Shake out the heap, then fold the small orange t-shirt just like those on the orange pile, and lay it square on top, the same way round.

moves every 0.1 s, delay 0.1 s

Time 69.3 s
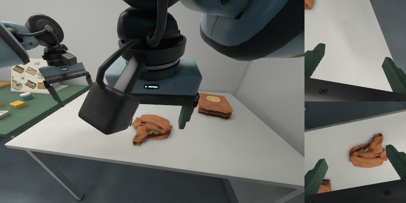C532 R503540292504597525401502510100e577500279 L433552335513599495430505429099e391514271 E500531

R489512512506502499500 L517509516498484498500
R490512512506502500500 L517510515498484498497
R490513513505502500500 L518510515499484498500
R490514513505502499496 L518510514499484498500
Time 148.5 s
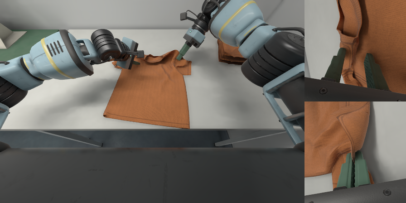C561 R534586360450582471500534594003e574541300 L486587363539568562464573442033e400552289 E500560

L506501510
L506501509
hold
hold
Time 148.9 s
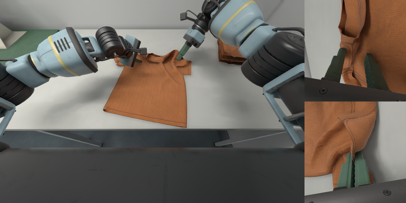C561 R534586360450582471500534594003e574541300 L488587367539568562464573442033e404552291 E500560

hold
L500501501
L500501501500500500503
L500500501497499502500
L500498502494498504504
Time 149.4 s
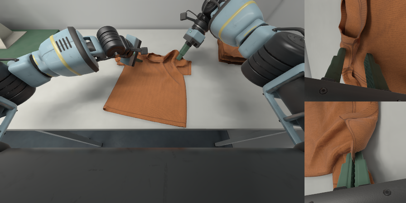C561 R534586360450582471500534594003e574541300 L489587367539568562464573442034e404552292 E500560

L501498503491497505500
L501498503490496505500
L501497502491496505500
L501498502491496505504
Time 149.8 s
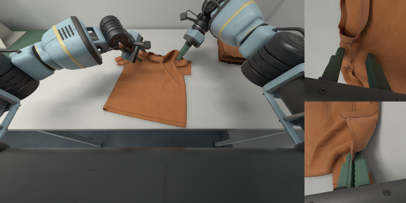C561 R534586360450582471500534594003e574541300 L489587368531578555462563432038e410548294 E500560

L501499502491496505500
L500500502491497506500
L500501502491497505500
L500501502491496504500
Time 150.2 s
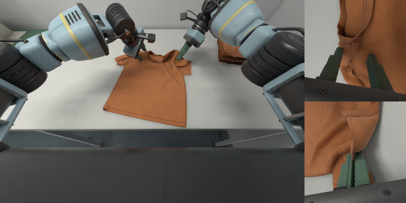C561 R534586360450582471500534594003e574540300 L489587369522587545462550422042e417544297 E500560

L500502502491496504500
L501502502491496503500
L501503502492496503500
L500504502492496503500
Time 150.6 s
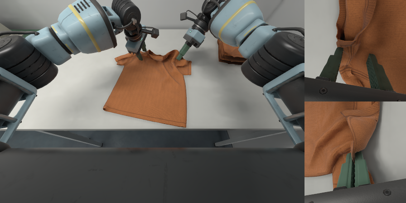C561 R534586360450582471500534594003e574541300 L489587370514593533464536414042e426542299 E500560

L500505501492496504500
L500505501491496504500
L500504501494497503500
hold
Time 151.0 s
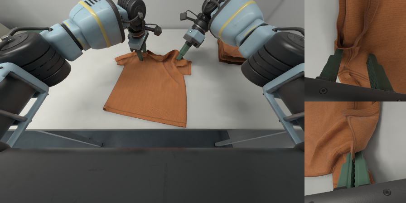C561 R534586360450582471500534594003e574541300 L489589371508597522468523408042e436540300 E500560

hold
L500500500500500500488
hold
hold
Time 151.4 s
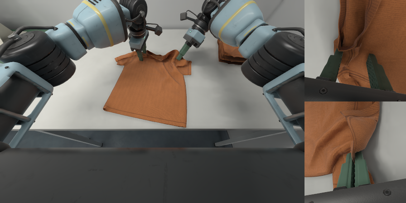C561 R534586360450582471500534594003e575541300 L489590371506598520469521407035e438540301 E500560

hold
L500500500500500500488
hold
hold
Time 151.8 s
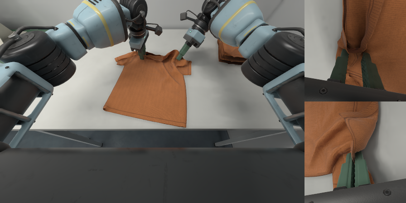C561 R534586360450582471500534594003e574541300 L489590371506598520469521407018e438540300 E500560

hold
L500500500500500500482
hold
hold
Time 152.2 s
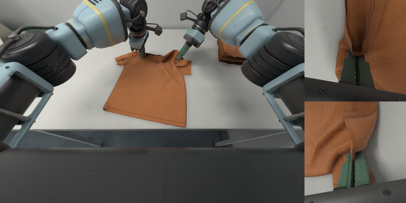C561 R534586360450582471500534594003e574541300 L489590371506598520469521407002e438540300 E500560

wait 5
R500499500 L500496500
R501498501 L500491501
R501496502 L500486501
R500495502 L500484501
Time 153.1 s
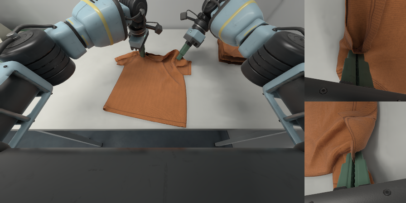C561 R534585360450581471500534594003e574540300 L489588371506598520469521407002e438539301 E500560

R500494501 L500483502
R501493501 L500483503
R501493502501501499500 L500483503500499498500
R500492502503502498500 L500484503500499497500
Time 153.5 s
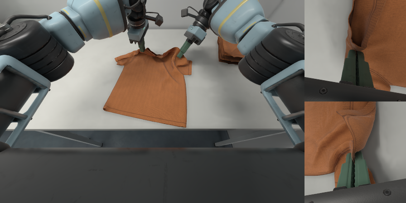C561 R535583361450582471500534594003e571538300 L489581372506598520469521407002e440535301 E500560

R501491503506503496500 L500484505500500496500
R501490504509504495500 L501484507500500494500
R500489503510504495500 L502485509500499493500
R500488502509504495500 L501486510500499493500
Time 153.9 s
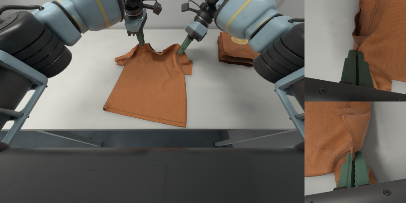C561 R535579362454586480506525597003e581536299 L489574375513597520471523407002e441532300 E500560

R501489503508504495500 L501487510500500494500
R501490503507503496500 L500489510500500495500
R500492502505502497500 L500493508500500496500
R500494501504502498500 L500495505
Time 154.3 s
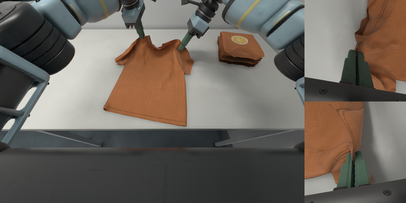C561 R535575363460591493512513598003e589533297 L490568379521596520474525407002e446529300 E500560

R500497501 L500497502501500499500
L500499501
R500500500500500499500
hold
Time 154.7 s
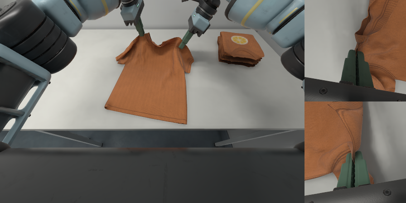C561 R535573363461592497514509599003e590532296 L489567380523595520475526407002e447528300 E500560

hold
hold
hold
hold
R501510501500501499500 L500514502500500499500
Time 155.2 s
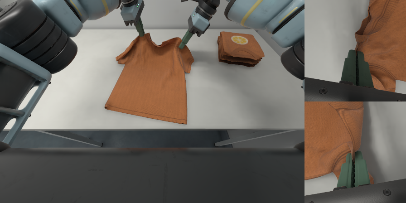C561 R535573363462592497514509599003e590531296 L489567380523595520474526407002e447528300 E500560

R502520502501503497500 L499528504500500498500
R502525503501503496500 L498534505500500497500
R502522504501503497500 L499530504500500497500
R502519504501503497500 L500527504500500497500
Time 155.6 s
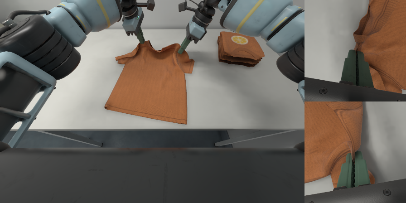C561 R536581364466594499518507598003e590534296 L489578382526594520475527407002e445534300 E500560

R502517504501503496500 L500524504501501498500
R502514504501503496500 L500519504501501498500
R502511503501503496500 L500515504500500498500
R502508504501503496500 L500511504500500497500
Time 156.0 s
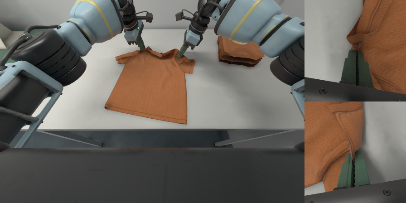C561 R537588366471596502522505597003e589537297 L489587383530593520475528407002e446539300 E500560

R502505504501503497510 L500507503501501498510
R502502504501502498507 L499503504502501498508
R501500504500501499515 L501500505503500498513
R501499504 L501498505504500499500
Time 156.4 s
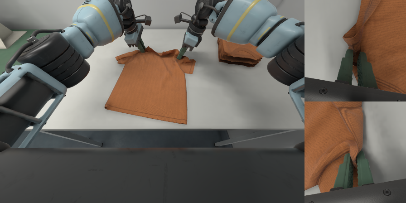C561 R538590367475597504526503597009e588537297 L489590385533592522475531408010e447541300 E500560

R501499504500500500519 L501497504505500499515
R501498505 L501496505505500499500
R501497506501500500500 L501495505505500499500
R501494509507500499500 L502493507505500499500
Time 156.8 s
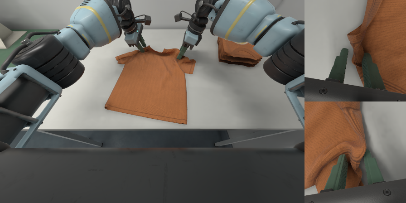C561 R538589369475597504526503597028e585537298 L490588387535590528476537410026e443542300 E500560

R502491511513500497500 L501491509505500498504
R504486511515500496500 L502488509505500498500
R504483509514500496504 L501487507505500499500
R504484504507500498500 L498487504502499500500
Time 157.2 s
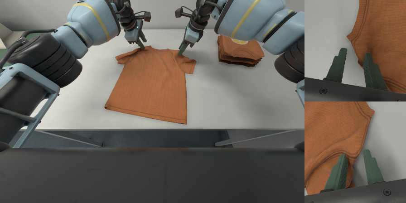C561 R539584374479596521526485595028e589534297 L490584391537586535477544414030e442541300 E500560

R504485499498500501500 L494487499497500501504
R505485495494500502500 L490487495495500501500
R507485492494500501504 L484487494495500501500
R508484488494500501500 L478487492495500501500
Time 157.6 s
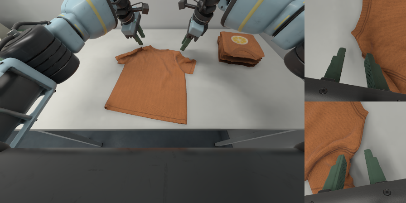C561 R541578373479596519526486596036e591531296 L487578390535588532477541412034e442538300 E500560

R509484486493500502500 L475486489495500501504
R511484483493500502500e511490495 L470486487495500501500
R512483480494500502504 L466486485495500501500
R513483476494500502500 L462485482495500502500
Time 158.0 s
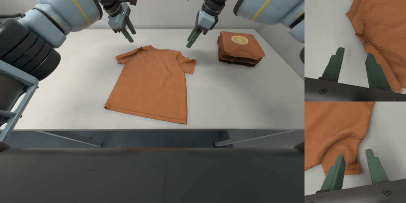C561 R546570366476597510526496596040e594527294 L475572385534591525476534409038e432535300 E500560

R513484476494500501500 L464485482495500501500
R509490485 L477491488
R503497495498500500500 L492498496499501500503
hold
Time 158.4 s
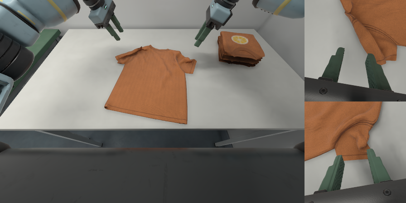C561 R550564359475597504526502596040e602524291 L463567379533592521476530408038e418534298 E500560

hold
hold
hold
B500501499
B499505496
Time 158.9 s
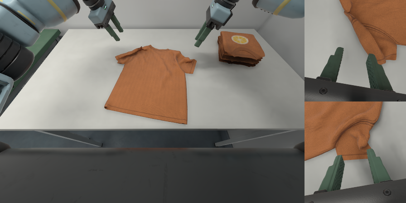C561 R550565358475597503526503596040e602524291 L463567379533592520475529408041e418534298 E500560

B499511492
B498518487
B498523483
B498527480
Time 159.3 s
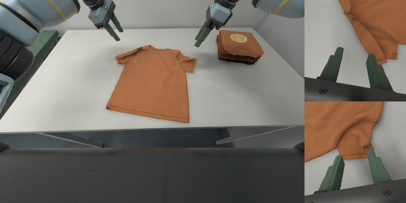C561 R550565358475597503526503596040e602524291 L463567379533592520475529408041e419534297 E500560

B497530477
L500500500 B497533475
B497535474
B497536473
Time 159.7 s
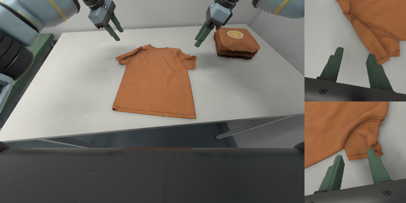C561 R550565358475597504526503596040e602524292 L463567379533592520475529408041e419534297 E500560

B497535474
B497534475
B497531476
B497528478
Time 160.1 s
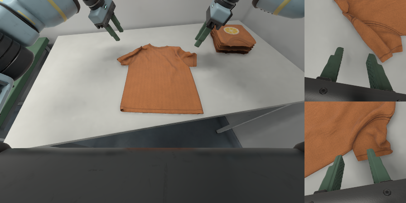C561 R550565358475597504526503596040e603524292 L463567379533592520475529408041e419534297 E500560

B498523482
B499519486
B499514490
B499508494
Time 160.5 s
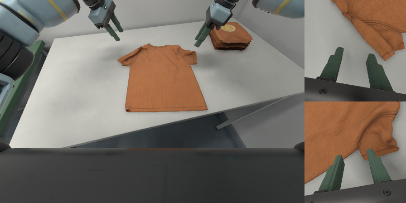C561 R550565358475597504526503596040e602524291 L463567379533592520475529408041e419534298 E500560

hold
hold
hold
hold
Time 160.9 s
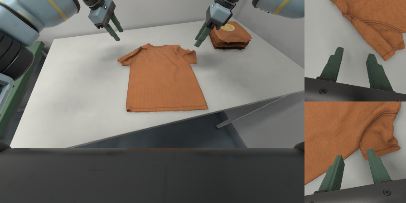C561 R550565358475597503526503596040e601524291 L463567379533592520475529408041e418534298 E500560

hold
R496500495500503499500 L500500499499497500500
R491500489499507499500 L499500498498494500500
R485500483498511499500 L498500496497492500500
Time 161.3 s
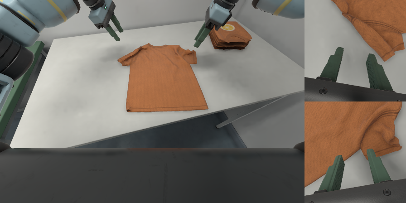C561 R549565357476597504529503596040e602524290 L463567378532592520478528407041e418534298 E500560

R480501479497515498500 L498501496497489501500
R477502477497516497500 L499502495496488501500
R477501477498516497500 L498502495496488500503
R477501477498516498500 L498502495496487500500
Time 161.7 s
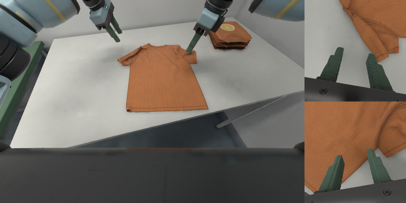C561 R540565348480598506549505587040e603522289 L462568376528594520493523403041e416534297 E500560

R476502476497516498500 L498502495496487500500
R476503477497515498500 L499502496496488500500
R475503477497515498500 L499503496496488501500
R475503477497516498500 L500504495496488501500
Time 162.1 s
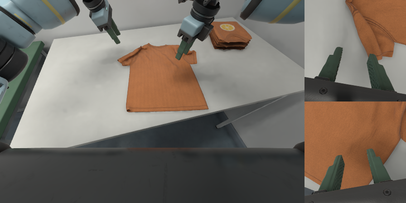C561 R530566338485599506568506573040e601520290 L461569375524595520512518402044e415534297 E500560

R475504477497516498500e486491504 L500504495496488500500
R474504478497516497500e483489504 L500504495496488500500
R474504478497516497500 L500504495496488500503
R474505478498516498500 L500505495496488501500
